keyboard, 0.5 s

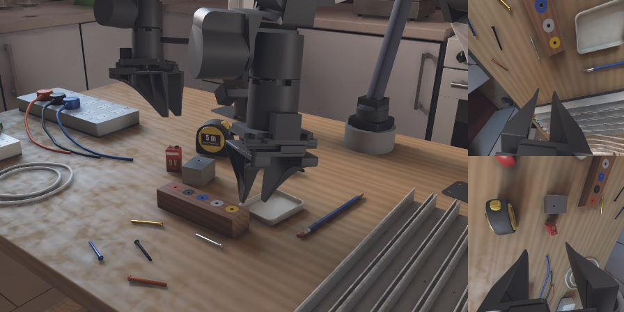R -113 274 850, 0 96 -29, -20 -28 -94, 69. L 24 283 543, -6 98 -19, 96 11 27, 26. Camera 377, 0 39 92, 100 0 0

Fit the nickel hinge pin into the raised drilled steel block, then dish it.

R> d15 f1 s24 i4 q20 j2 x2 L> a37 f22 w9 i8 q18
